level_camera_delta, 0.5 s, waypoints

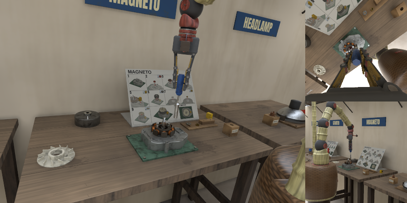R 124 145 724, 0 100 1, 98 0 -21, 25. Base. Camera 405, 3 30 95, 100 -10 0

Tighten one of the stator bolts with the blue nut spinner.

R477517491499493501488 B500500500
